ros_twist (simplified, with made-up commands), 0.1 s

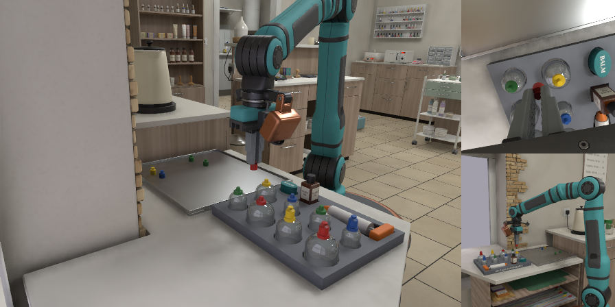R 549 345 849, 0 -1 -100, -97 -22 0, 9. Camera 903 1016 1096, -38 -87 -30, -92 40 2

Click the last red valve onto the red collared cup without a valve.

twist: {linear: {x: 0.059, y: 0.174, z: -0.021}, angular: {x: 0.00, y: 0.00, z: 0.00}}
gripper: {position: 0.000}
